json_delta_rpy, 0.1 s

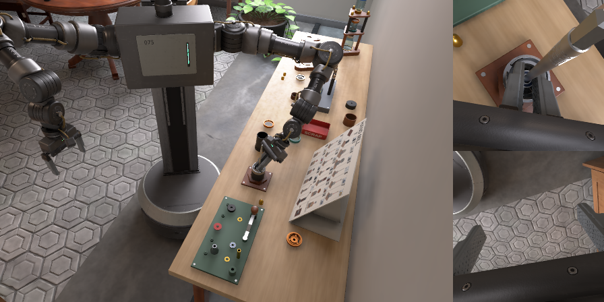R 458 -358 961, 0 0 -100, 83 -56 0, 110. L 422 331 805, 17 -60 -78, -96 -28 0, 11. Base. Camera 1272 43 1764, -70 12 -70, 14 99 3

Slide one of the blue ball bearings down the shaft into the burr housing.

{"left": {"position": {"x": 0.0, "y": 0.1, "z": 17.5}, "grip": 0.11}}
